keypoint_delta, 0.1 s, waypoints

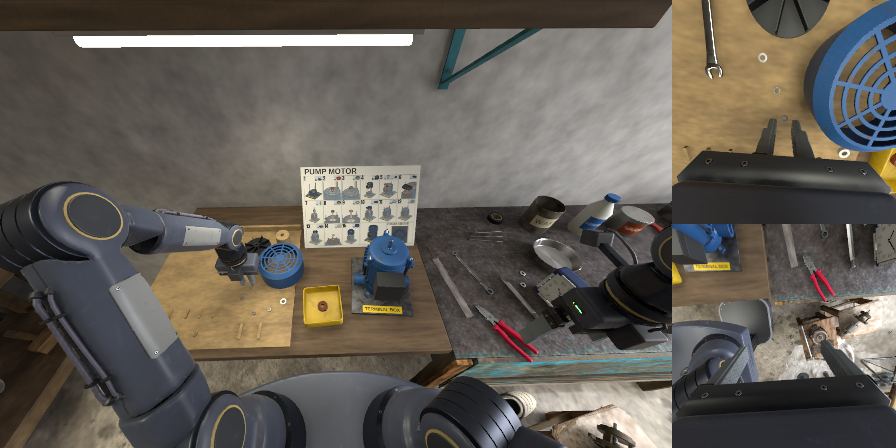R 373 403 133, 0 100 0, 100 0 3, 104. L -281 666 381, 0 100 0, 100 0 3, 21. Base. Camera 1575, 0 73 69, 100 0 0

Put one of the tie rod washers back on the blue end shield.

R500500500 L500509500 B500501500
